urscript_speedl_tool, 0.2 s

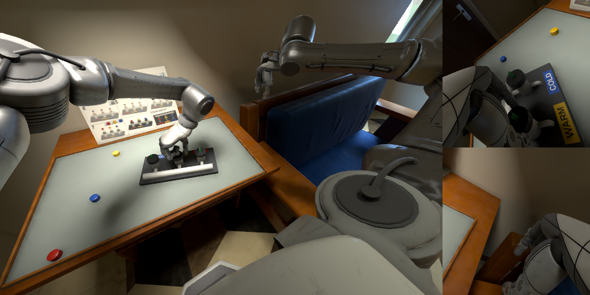R 167 275 600, 0 100 0, -24 0 97, 29, tips 14 20 134, 17 82 135, 7 47 80, -11 43 71. L -173 421 385, 0 100 0, 89 0 45, 24, tips 14 -22 134, 17 -77 135, 6 -47 80, -11 -44 71. Base. Camera 503, 0 70 71, 100 0 0

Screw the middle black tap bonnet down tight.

speedl(in_tool([-0.001, -0.002, -0.001, 0.00, 0.00, 0.00]), a=5) # right
rq_move(185) # right
set_thumb([0.000, 0.000, 0.000]) # right
set_index([0.000, 0.000, 0.000]) # right
set_middle([0.000, 0.000, 0.000]) # right
set_ring([0.000, 0.000, 0.000]) # right
speedl(in_tool([0.002, -0.001, 0.000, 0.00, 0.00, 1.89]), a=5) # left
rq_move(237) # left
set_thumb([0.009, -0.065, -0.016]) # left
set_index([0.010, 0.066, -0.019]) # left
set_middle([0.001, 0.001, -0.016]) # left
set_ring([0.000, 0.000, -0.015]) # left
set_base([0.000, 0.000, 0.00])
